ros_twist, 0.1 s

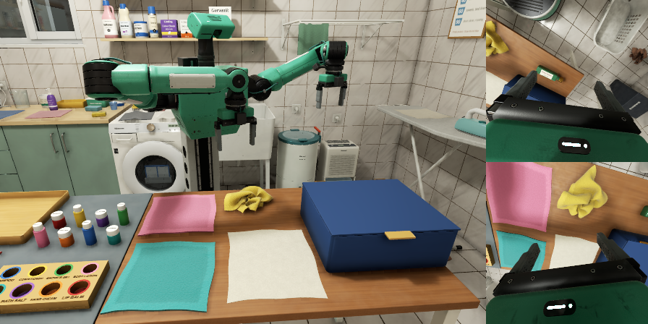R 497 -66 1076, 0 0 -100, 0 100 0, 110. L 411 409 1149, 0 0 -100, 0 100 0, 110. Base. Camera 1316 -447 1391, -83 41 -39, 45 90 0

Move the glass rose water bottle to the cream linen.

right_twist: {linear: {x: 0.000, y: -0.001, z: -0.001}, angular: {x: 0.00, y: 0.00, z: 0.00}}
right_gripper: {position: 0.110}
left_twist: {linear: {x: 0.000, y: 0.000, z: 0.000}, angular: {x: 0.00, y: 0.00, z: 0.00}}
left_gripper: {position: 0.070}
cmd_vel: {linear: {x: 0.000, y: 0.000}, angular: {z: 0.00}}
